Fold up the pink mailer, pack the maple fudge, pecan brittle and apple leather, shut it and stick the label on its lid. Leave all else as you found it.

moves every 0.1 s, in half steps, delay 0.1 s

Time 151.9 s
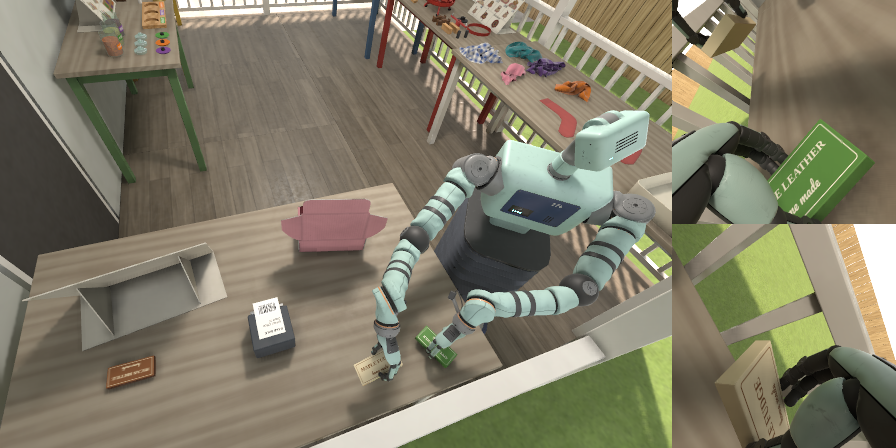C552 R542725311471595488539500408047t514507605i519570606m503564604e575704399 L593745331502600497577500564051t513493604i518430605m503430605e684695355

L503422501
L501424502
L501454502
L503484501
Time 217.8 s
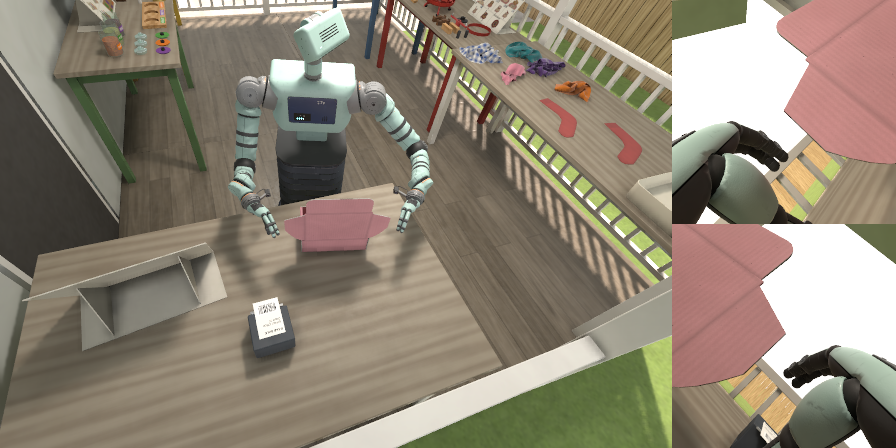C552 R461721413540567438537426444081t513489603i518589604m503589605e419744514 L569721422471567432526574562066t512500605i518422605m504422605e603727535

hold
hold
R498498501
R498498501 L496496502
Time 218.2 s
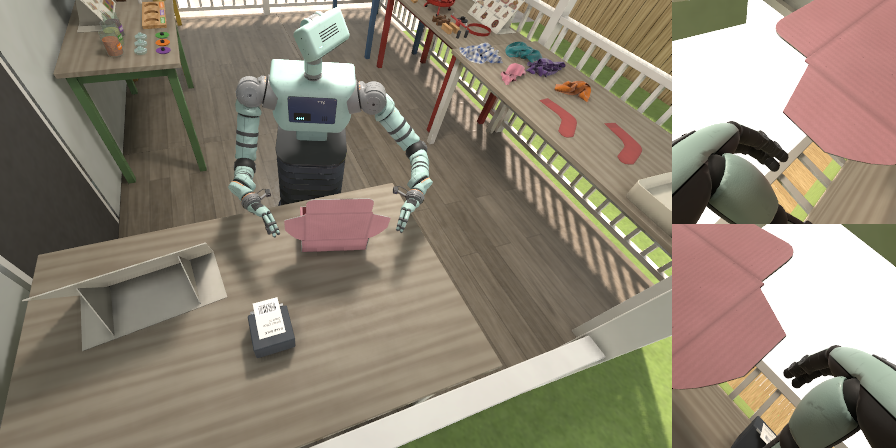C552 R461721413541567438537426444081t513489603i518589604m503589605e419744514 L569721422471567432526574562066t512500605i518422605m504422605e603727535

hold
hold
L499498503
hold
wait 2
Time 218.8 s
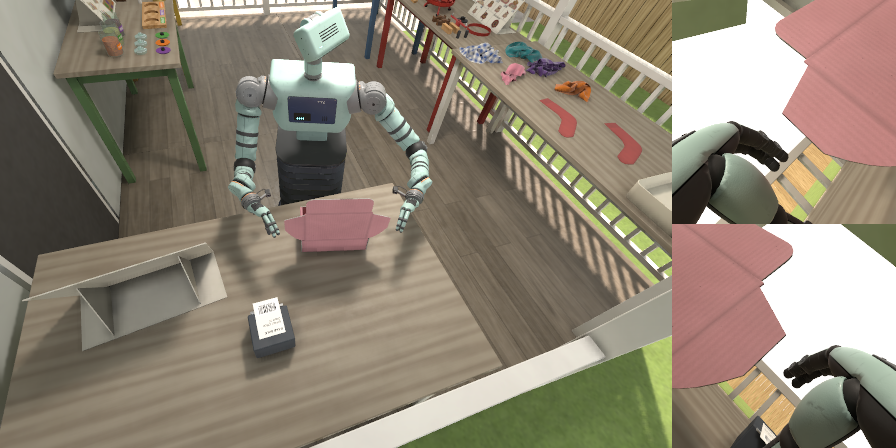C552 R461721413541567438537426444081t513489603i518589604m503589605e419744514 L569720422471567432526574562066t512500605i518422605m504422605e603727535

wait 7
Re480496497
Re440484492
R498496501e412470486
Re409460483
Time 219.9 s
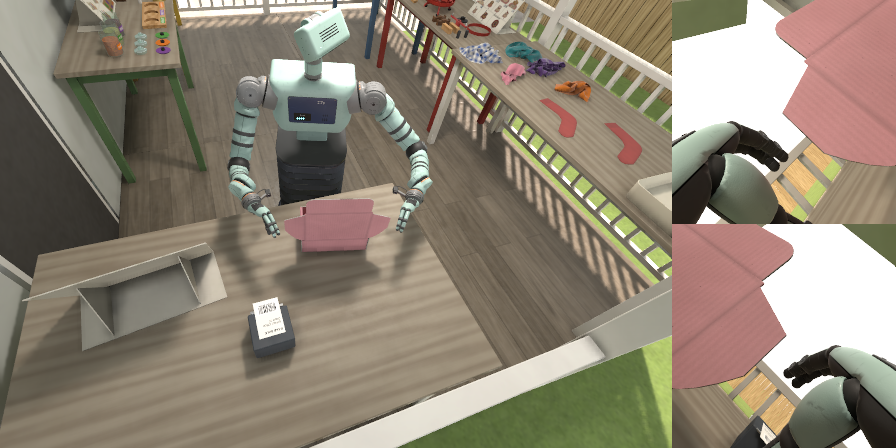C552 R461721412540567438537426444081t513489603i518589604m503589605e413743513 L569720422471567432526574562066t512500605i518422605m504422605e603727535

Re417454482
Re426452482
Re436450481
R499498503e457462486
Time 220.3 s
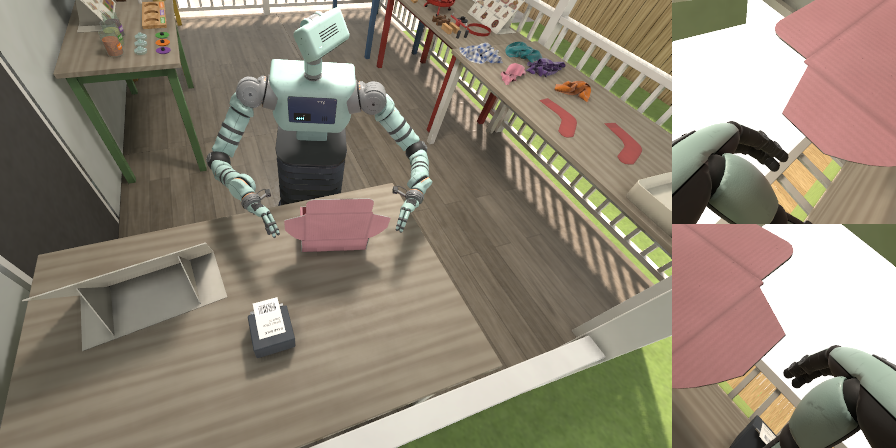C552 R461721412540567438537426444081t513489603i518589604m503589605e395733509 L569721423471567432526574562066t512500605i518422605m504422605e603727535

Re481480494
hold
hold
hold
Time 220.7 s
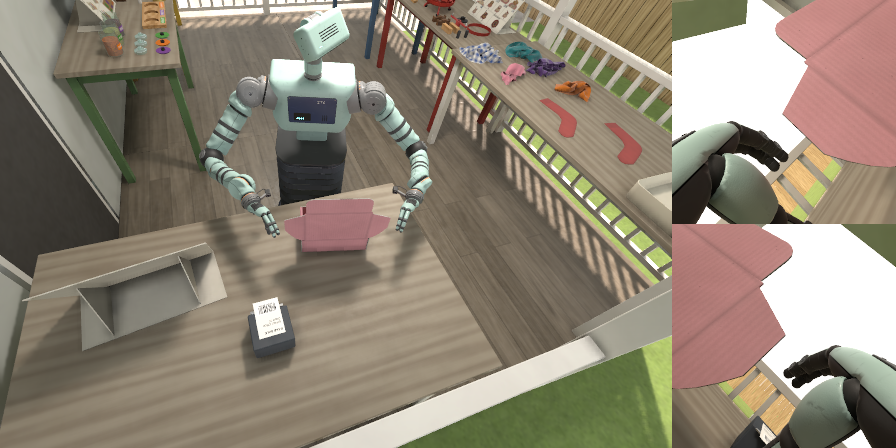C552 R461721413541567438537426444081t513489603i518589604m503589605e390728507 L569720423471567432526574562066t512500605i518422605m504422605e603727535

R509498509t500507501i500491501m500495500 L488498506
R518498518m500489500 L478498514
R522498522t500506501i500492501 L474498515
R522498522i500497500m500495500 L474498515
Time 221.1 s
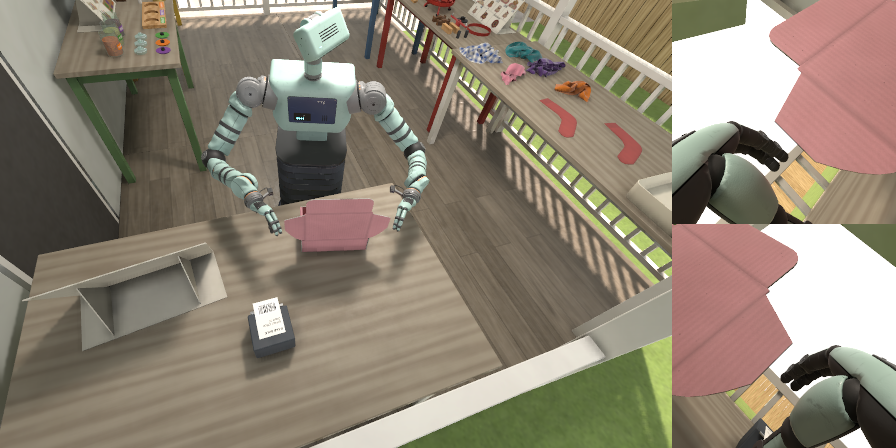C552 R464721415540567438537426444073t513495604i518580605m503581605e392731508 L565721424472567432526574562066t512500605i518422605m504422605e601730536

R518498522m500498500 L478498518
R511500526t500502500 L483498524
R506498530 L486498530
R508498534t500502499 L485498532500502500500
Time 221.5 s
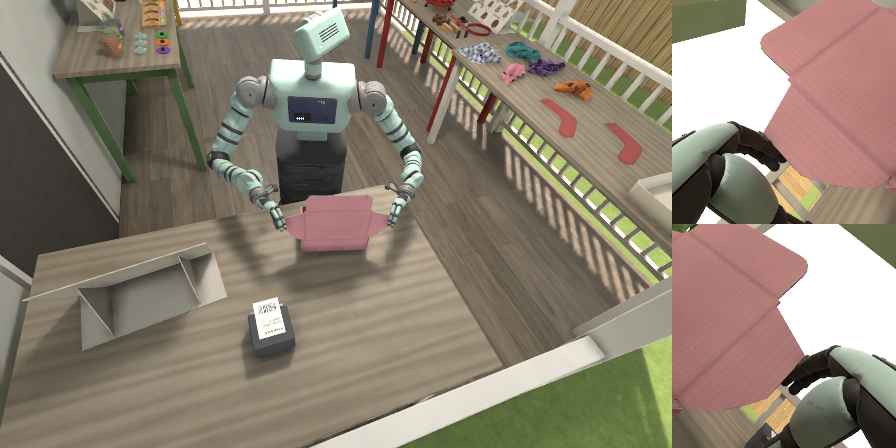C552 R467721421540567438536426444068t513498605i516578605m503579605e394735512 L562721429471567431525574562065t512500605i516423605m504422605e599733540

R514498537500500500500t500501500i501499500m500499500 L478498536
R521498541t500505501i502496501m500497500 L472498537i503498501
R529498539t500501500i502501500m500500499 L465498533
R533498535m500501500 L460500527
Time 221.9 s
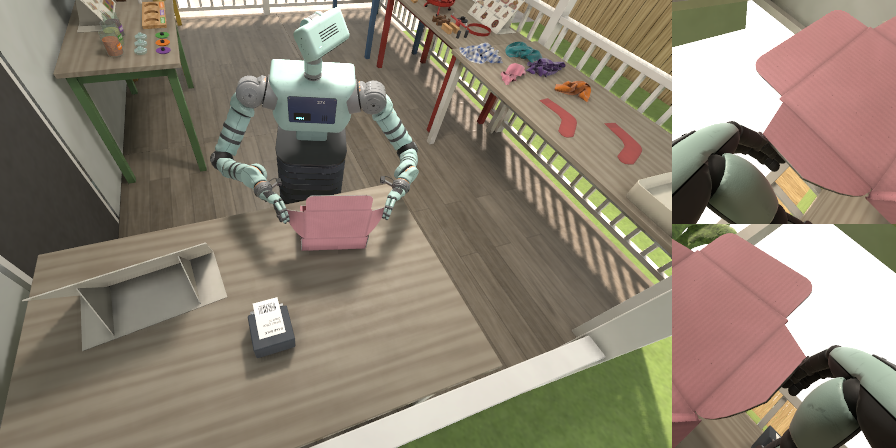C552 R471720429541567438536425444063t513501605i516576606m503577605e398739517 L556720437471567431525574562066t512500605i517421606m504422605e595736545

R538500530i502504500 L457498522i503500500
R542498526i502503500 L454498516e460528500
R545498518i502502500 L454498510e456528493
R541498511 L458496506
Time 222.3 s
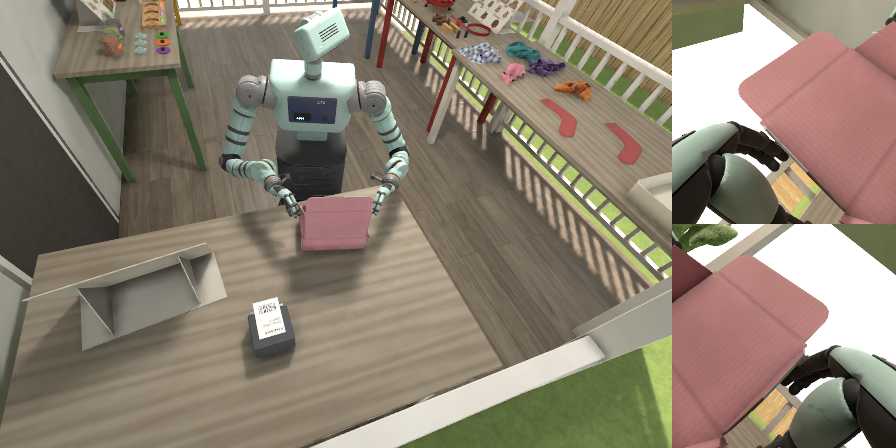C552 R479721434540567438536426444066t513500605i517579606m503579605e406743519 L547720440471567432526574562066t512500605i518421606m504422605e586742545

R514498506 L486496503
R483498497i502501499 L518498500
R458498483 L544500489i501499499
R446498464 L559500475
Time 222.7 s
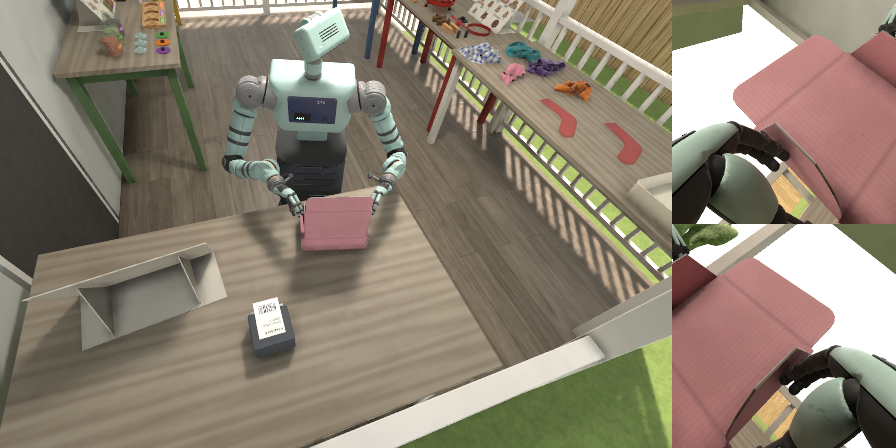C552 R477721433540567438536426444067t513500605i519579605m503579605e404742518 L549720439471567432526574562066t512500605i519421606m504422605e590740545

R451498448 L555498459
R464498447i499499501 L545498452i499500500
R481498467 L525498469
R493498490
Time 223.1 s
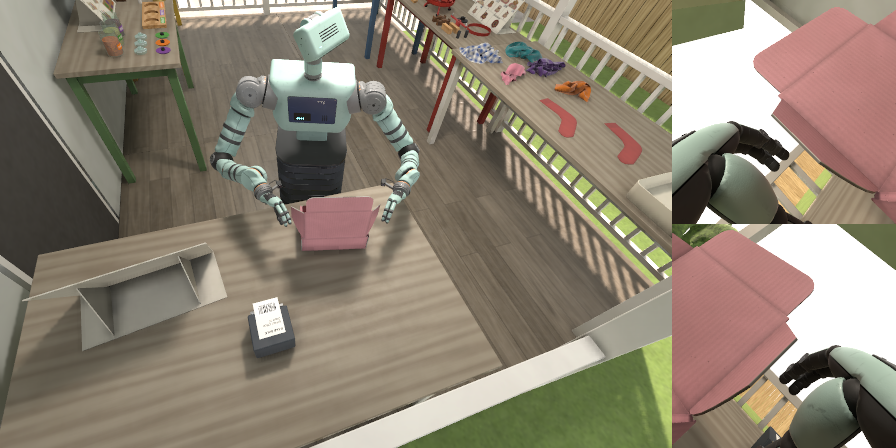C552 R469721423541567438536426444067t513500604i519579605m503579605e397737513 L559721431471567432526574562066t512500605i519421605m504422605e597734541

hold
Li499500500
L501498502
hold
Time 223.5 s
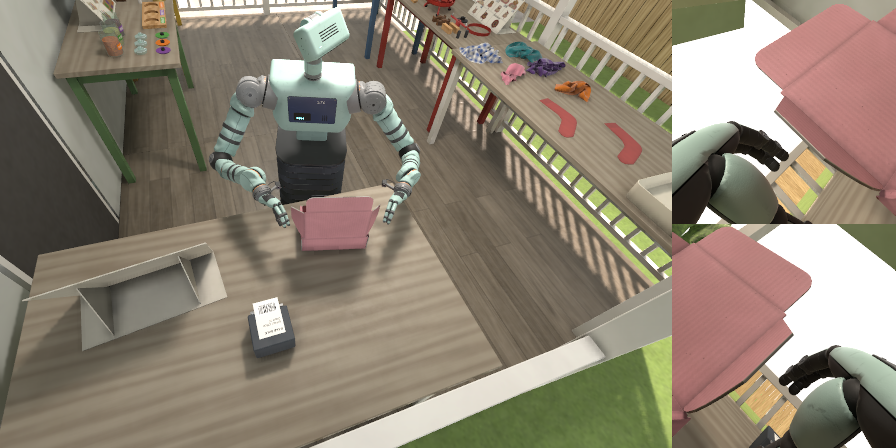C552 R469721422541567438536426444066t513500604i518578606m503579605e396736512 L559720430471567432526574562066t512500605i518421605m504422605e598733540

hold
R500498504
hold
hold
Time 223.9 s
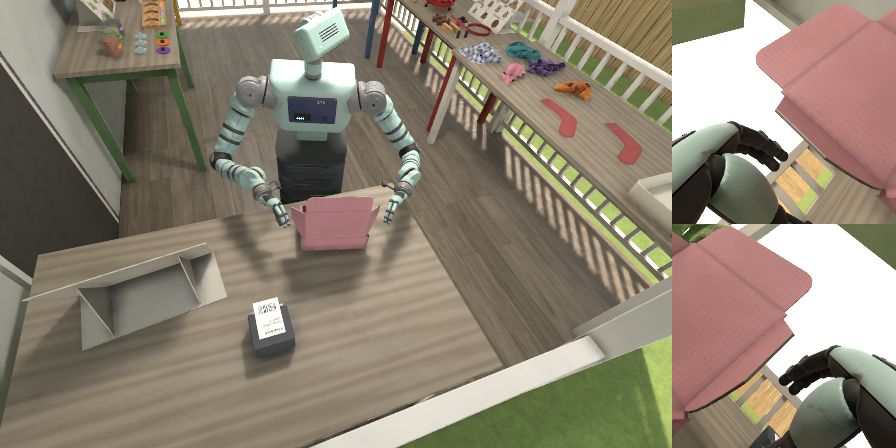C552 R469721423540567438536426444066t513500604i518578606m503579605e396736513 L559720430471567432526574562066t512500605i518421605m504422605e598733540

hold
R498492496513498491500t500506500i500496500m500495500 L501492497510502511500t500497499i500506500m500506500
R495486491527496482500t500511500i500490500m500489500 L504486491522504522500t500491499m500511500e512482476
R494484488530496480500i500490500 L508484489528504524500t500490500i500506500m500507500e519476470
R494484488530496480500t500507500i500497500m500498500 L508482489528504524500t500495500i500506500m500505500e521470471
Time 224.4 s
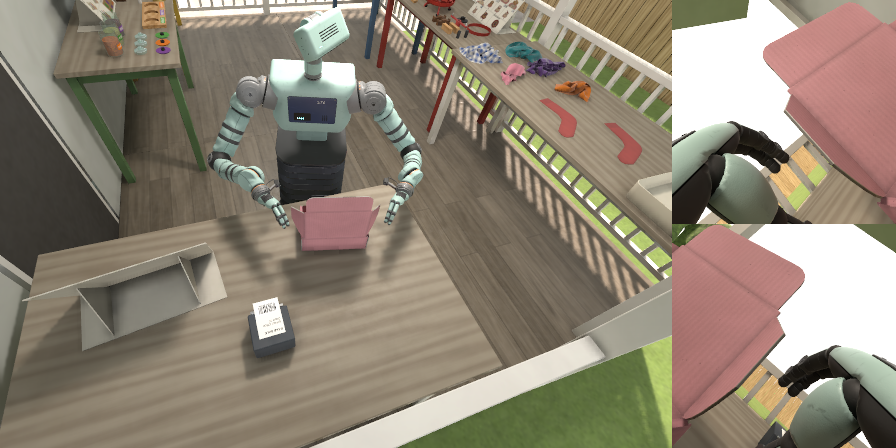C552 R469720422546570445532430437058t513504605i518575606m503575605e395734510 L560719429464570438521571568058t513497604i518425605m504427605e599731537

R495484489532494479500t499500500i500500499m500499500 L508484489527504527500t500499500i500502500m500501500
R495482489532494479500t500502500i500498500m500498500 L507484492527504527500t500493499i500505500m500503499
R495484489530496480500t501512499i500491499m500494499 L504486491528504524500t500499500i500503500m500502500
R498486487530496480500t500501500i500498500m500498500 L503484487528506524500t500495500i500505500m500502500
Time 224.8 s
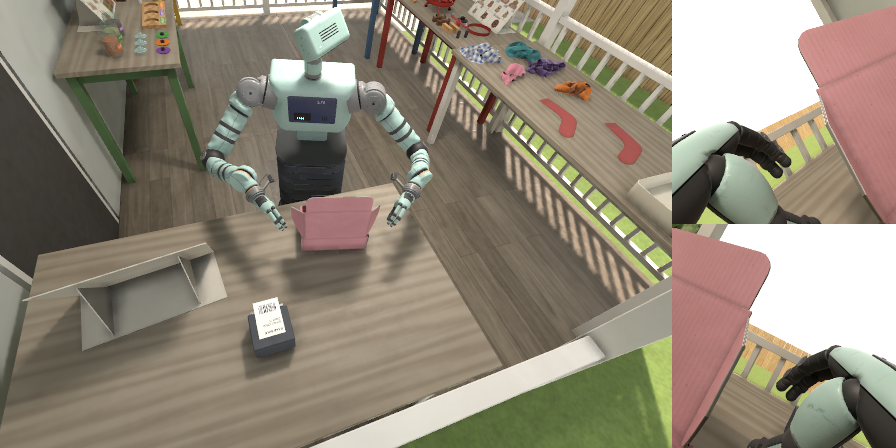C552 R468716419561573468524444420046t513510605i518569605m503569605e391725502 L561716427446572457509556583045t513489604i518431605m504432605e605723530

R504486487530496480500 L499484485526506525500t500501500i500501500m500500501
R508486485530496480500 L494486483526504525500
R514486484530496480500 L488488481526504525500t500501500
R519486484530496480500t500499500 L484488481526504525500
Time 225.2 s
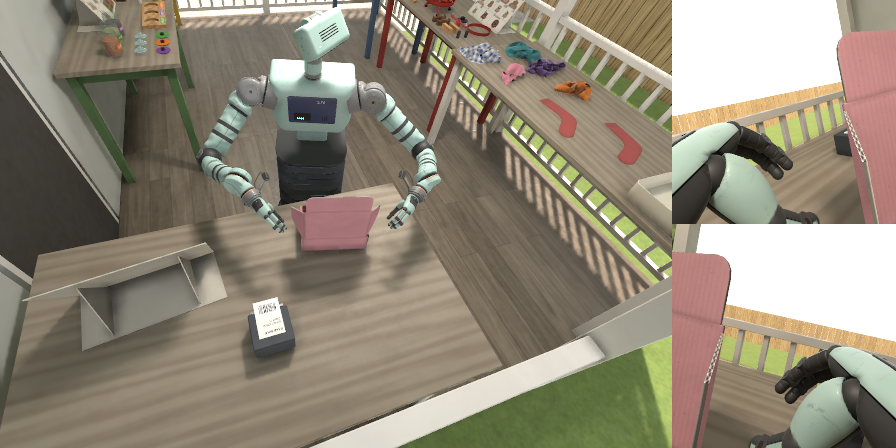C552 R469714416571569484520459411043t513512605i518567605m503568605e391721498 L560713424432569473504540591043t513489604i517433605m504432606e606718524

R520488483530496480500 L483488480528504524500m500500499
R519490484529496481500 L484488481525504523500
R511494490517498489500 L490492489513502513500
hold
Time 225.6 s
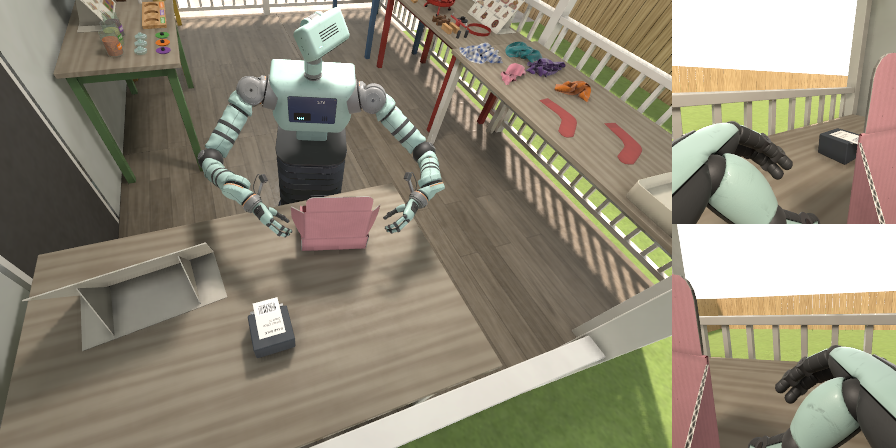C552 R474711412581558503518480404044t513511605i518568605m503568605e396716491 L556711419419557490502520598044t513489604i518433605m504432605e605714515

R499496503500500500500
R499496503
L498498501500500500500
R500498504 L497498504
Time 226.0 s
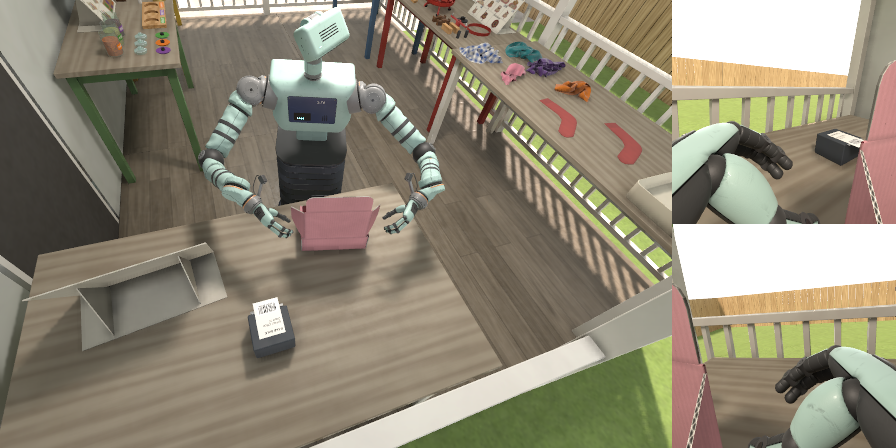C552 R474711412582557504518481404044t513511605i518568605m503568605e396716491 L556711419419557490502520598044t513489604i518433605m504432605e605714515

R505498520 L491498518
R511498535 L483498533
R514498540 L480498539
R517498538 L476498537500500500500
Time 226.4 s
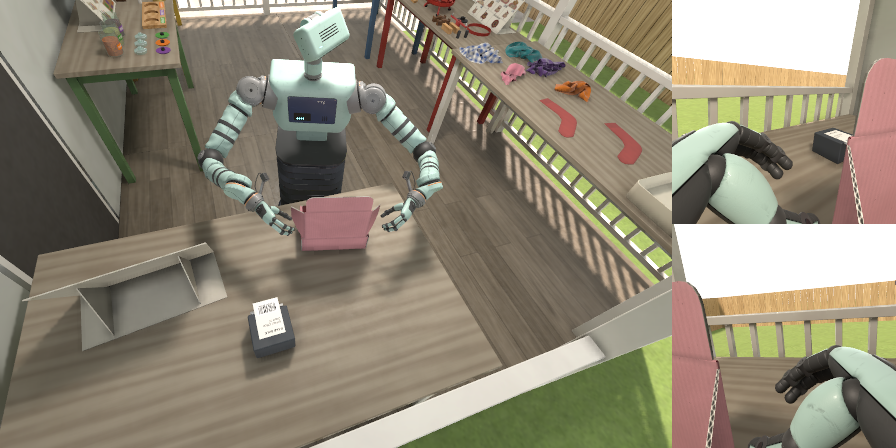C552 R476711417582558504518480404044t513511605i518568605m503568605e394718493 L553711424419557490501520598044t513489604i518433605m504432605e607714520

R524500530500498500500 L471498526
R534500523 L463498516e496510500
R539498514 L459498507e488512490
R539498507 L457498499
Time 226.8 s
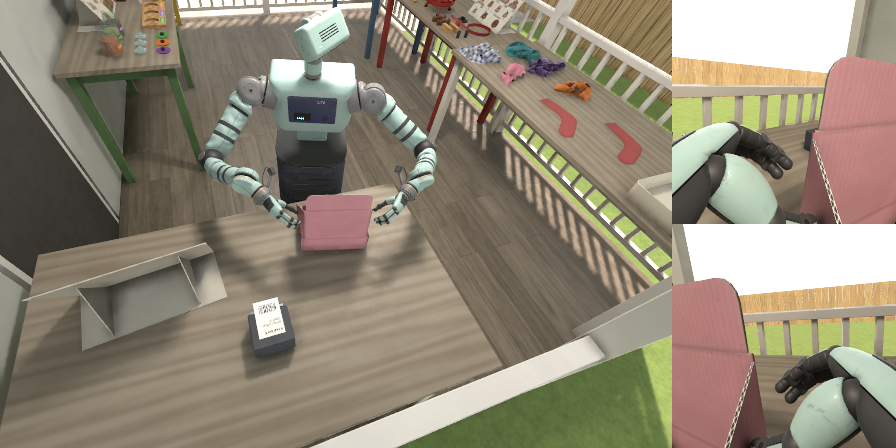C552 R481711423582558504519481404044t512511605i518568605m503568605e395719493 L547711429419557489501520598043t512489604i518433605m504432605e607715521

R540498504t501500500 L458496497
R538498505 L461498498t502500500
R524498503t502500500 L475498499
hold
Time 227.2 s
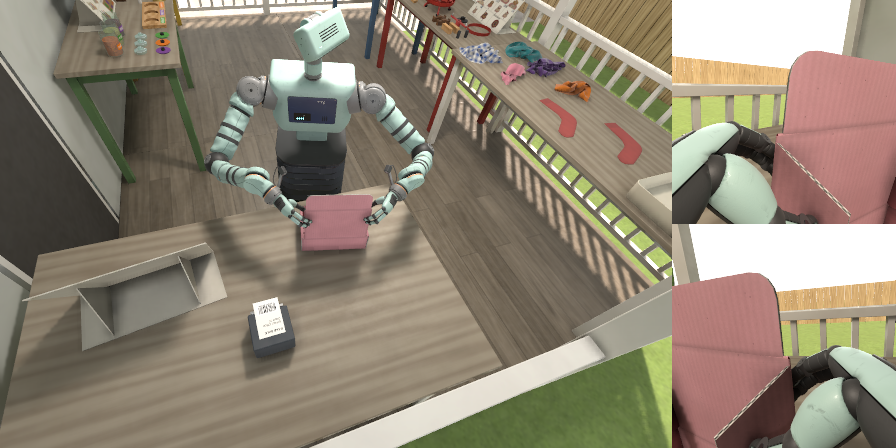C552 R490711423582558504519481404044t511511604i518568605m503568605e401720491 L538711428419557490502519598044t511489604i518433605m504432605e604717517

hold
hold
R508498507t501500500i500495500m500495500 L491498505t501500500i500505500m500504500
R514500511 L483500506
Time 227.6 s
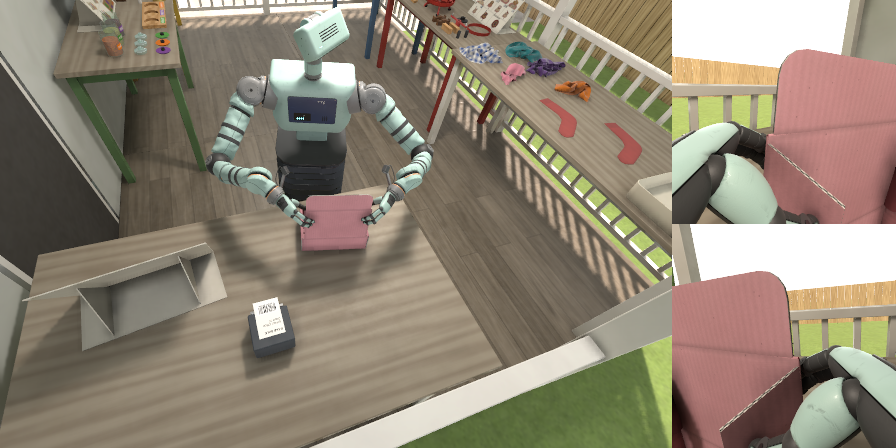C552 R491711424582558504519481404044t512511604i518568605m503568605e402721491 L537711428419557490502520598044t512489604i518433605m504432605e604717517

R516500505i500495500m500495500 L481500503m500504500
R516498501i500495500m500495500 L483498497i500498500m500504500
R513496498i500495500m500495500 L487496496m500504500
R510496497i499500500m500495500 L489496496m500504500
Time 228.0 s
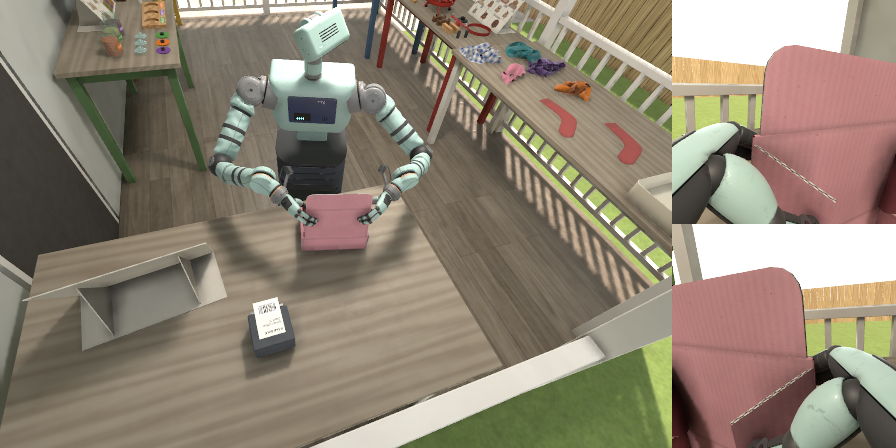C552 R495711424582558504519481404039t512510604i518562605m504561605e404721490 L533711428419557490502519598041t512490604i517436605m504438605e602717515

R510496497i500501500m500495500 L491498496m500504500
R508496498m500495500 L494498496m500504500
R505498497t501504500i500497500m500499500 L496496496m500504500
R503498496t502510499i500494499m500499499 L496496496m500504500
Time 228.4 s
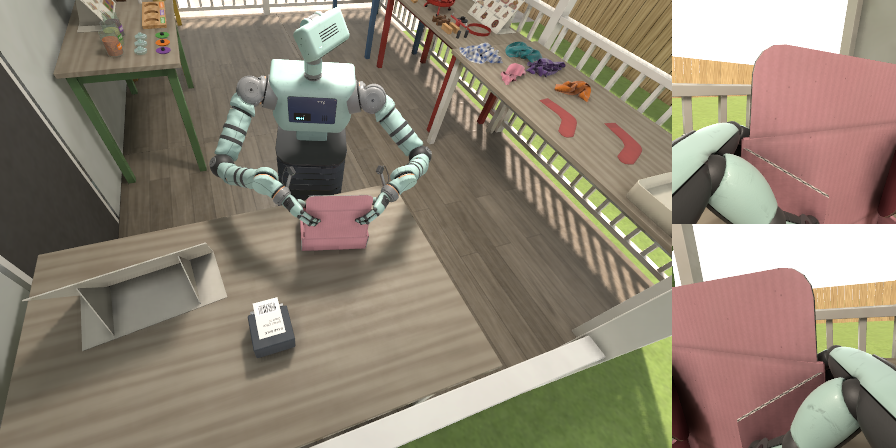C552 R496711423582558504519481404037t512510604i518562605m503556606e406720489 L532711426419557490502520598040t512490604i517434605m504442605e601717514

R503498496t502515498i500491498m500498498 L497496495m500502500
R503496496t501514498i500492498m500497498 L498498496t501494500i500503500m499500500
R501496497t501512498i500491498m500494498 L498498496t501488499i500506499m500501499
R499496498i500491499m500495500 L498496496t501491500i500504500
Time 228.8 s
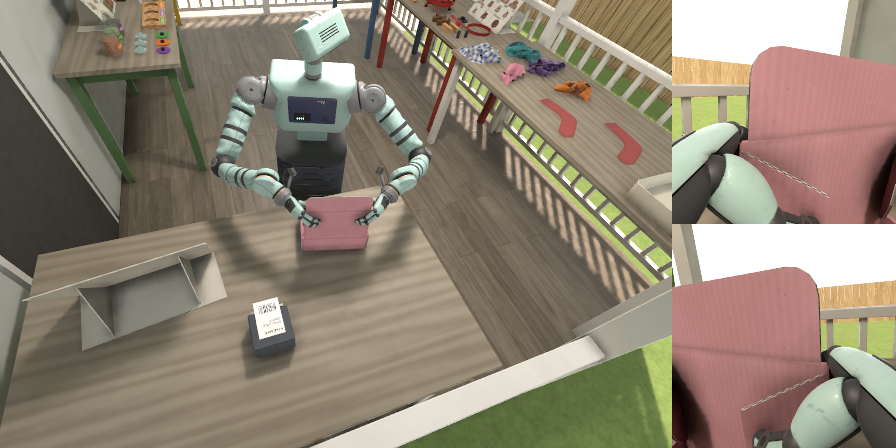C552 R497711422582558504519481404024t513519603i518557604m503555604e406720488 L532710425419557490502519598039t512490604i517434605m504444605e601717513

R499496498t500506499i500491498m500496500 L499496498t501492500i500504500m500502500
R501496497t499506499i500492498m500497500 L501496497t501494499i500503500m500504499
R501496497t499507499i500493498m500496500 L501496497t501493499i500504499m500505499
Rt500507499 Lt501491499i500505500m500506499
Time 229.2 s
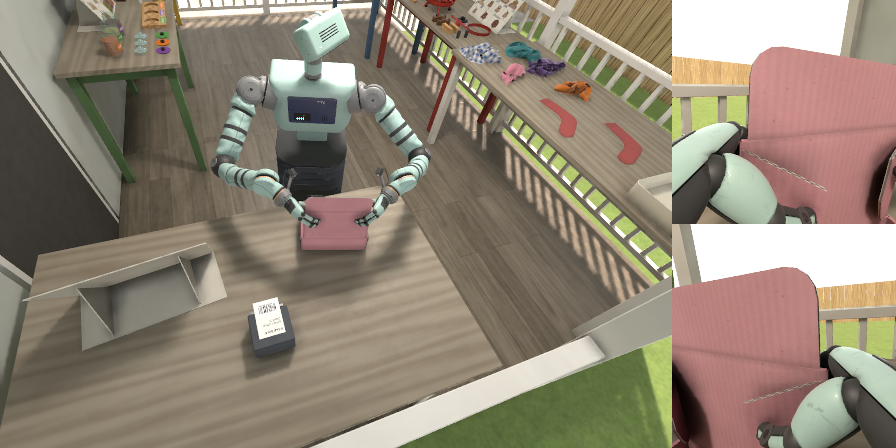C552 R497711421582558504519481404013t513524603i518550604m503550604e407719487 L532710424419557490501519598028t513483604i517440605m503445605e600717512

Rt500503500i500497500 Lt500491499i500505500m500506499
Rt499500501i500499501 Lt500491498i500505499
Ri500498500 Lt500490498i500506499m500508498
Rt499502500m500499501 Lt500490498i500506499m500508498
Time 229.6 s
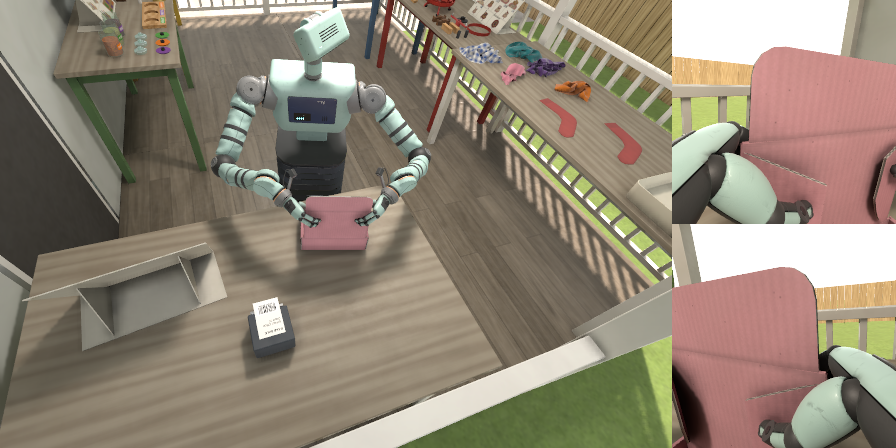C552 R497710420582558504519481404010t513525604i518549604m503547604e407719487 L532710424419557490501520598018t513478604i517445605m503448605e600717512

Rt500504499i500497499m500498500 L498496501i500505499
Ri500497500m500498500 Lt500493499i500505499m501507498
Rt499505499 L499498503t500493499i500505499m501507498
R496496502 Lt500498500i500501500m501504499
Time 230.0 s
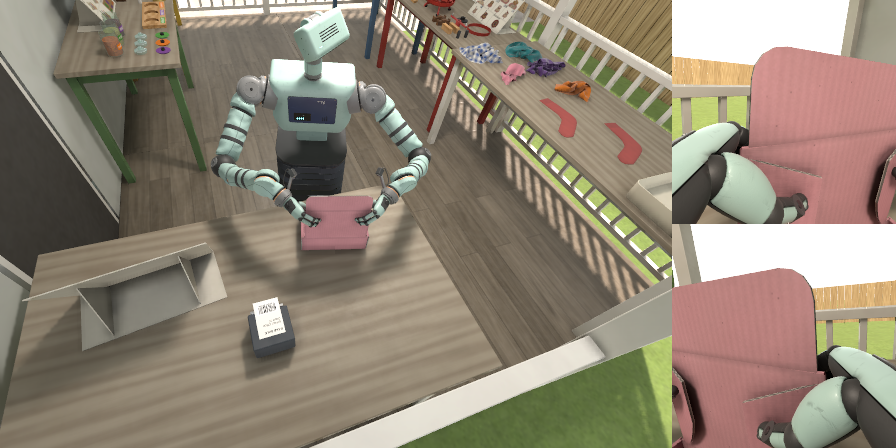C552 R497710421582558504519481404009t513525604i518548605m503545604e407719487 L532710423419557490501520598006t513471603i517450603m503454604e600717512

Rm500498500 Lt500497499i500501500m500505499
Ri499497499 Lt500496499i500502500
Rt500504499
Rt500506499i500496499m500498500 Lm500505498
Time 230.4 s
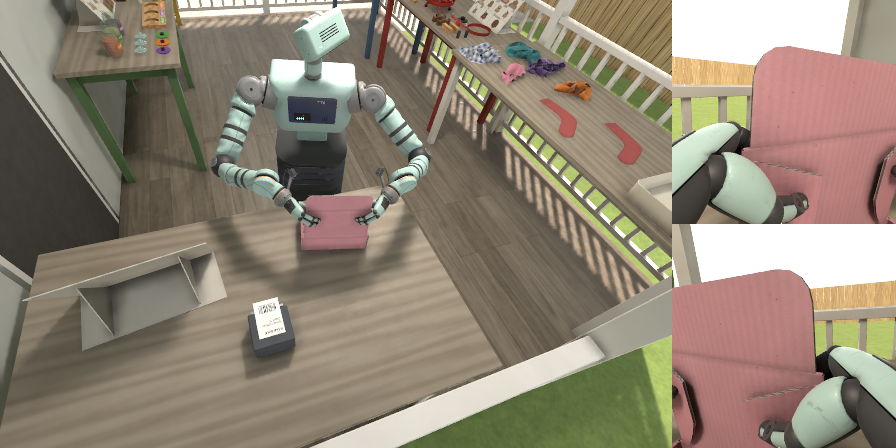C552 R497710421582558504519481404008t512526604i518547605m503545605e407719487 L532710424419557490501520598006t513472603i517451604m504455605e600717512

Rt500507498i500495499m500498499 Lt500495499m500505498
Rt500507498m500498499
R499498503t500504499i500497499m500499499 Lt500496499m500503499
R497500508500502500500t500501500i500500499m500500501 L498500505t500499500i500501500m500501500
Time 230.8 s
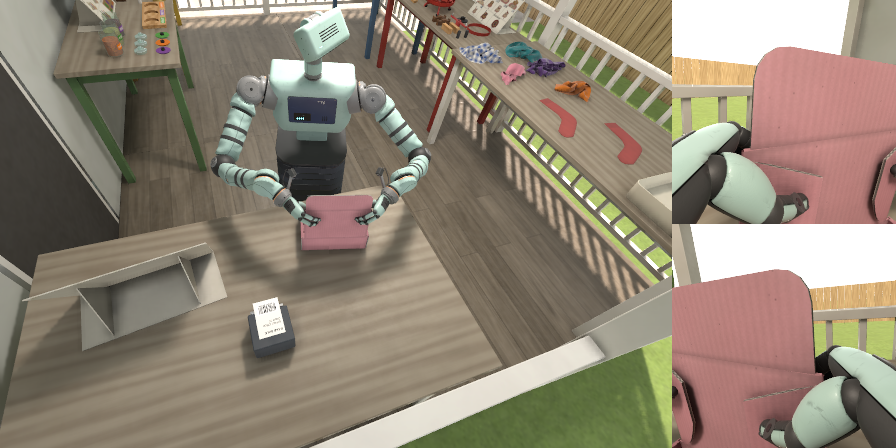C552 R497710421582558504519481404006t512527604i518546605m503544604e407719487 L532710424419557490501520598005t513472604i518452604m503456605e600717512

R495500512t500499500i500501499m500501500 L500500509500502500500t500501500i500499500m500499500
R494500510t500498500i500502500m500502500 L502500508t500502500i500498500m500498500
R494500505t500497500i500502500m500502499 L504500507t500502500i500497500m500497500
R491498505t499497500i500502500m500502500 L505500506t499502499i500497500m500497499
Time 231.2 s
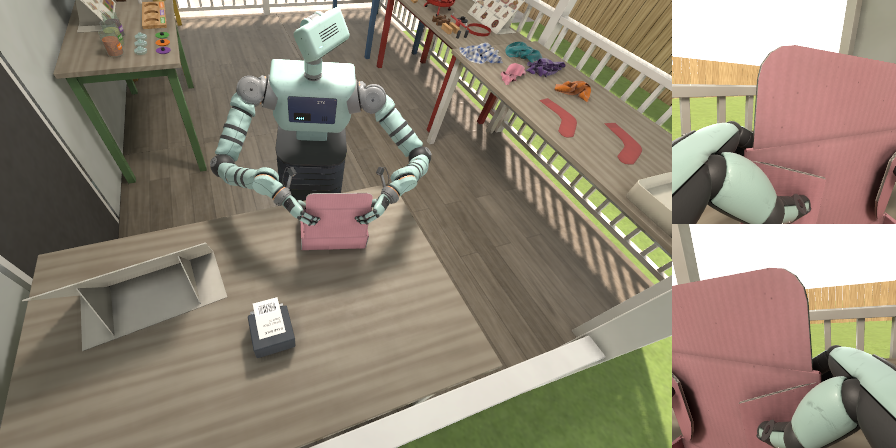C552 R496711422582558503518481404012t513523604i518549605m503547605e406720489 L532710425419557490502520598011t514475604i518450604m503453605e601717513

R489498505t499493500i500509500m500511500 L508500507t499507500i500491501m500489500
R488498506t500487500i500516500m500519500 L511498508t499514500i500483501m500482500
R486498507t500480499i499523499m501524498 L513498509t499518500i500479500m501482499
R483500506t501475498i499525498m501519500 L515498508t500517499i500486499m501487499
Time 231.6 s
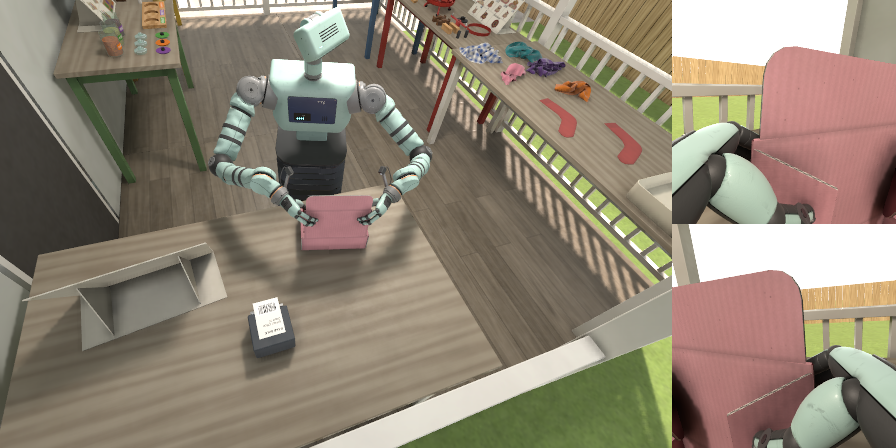C552 R493711423582558504518481404041t512511605i518565605m503564605e403720490 L535711426419557490502520598039t512487604i518434605m503437605e603717515

R479500504t501473496i499518499m500517500 L517500507t500512499i500497500m501495500
R478498505t501485498i500508500 L520500508i500503501m500499501
R476498505t500498501 L520498508t500499501i500504501
R476500505t500506502m500502500 L522498509t500494501
